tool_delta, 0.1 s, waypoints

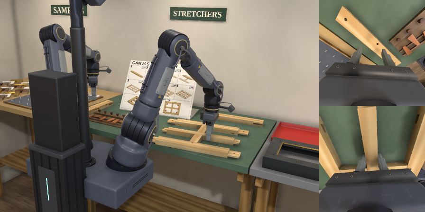R 236 544 1305, 0 100 -1, -38 -1 -93, 33. L -358 479 1703, 0 100 0, 16 0 -99, 59. Base. Camera 560, 1 30 95, 100 -2 0

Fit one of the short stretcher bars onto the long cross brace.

R500500500500500500490 L518483510501500425500 B500500500
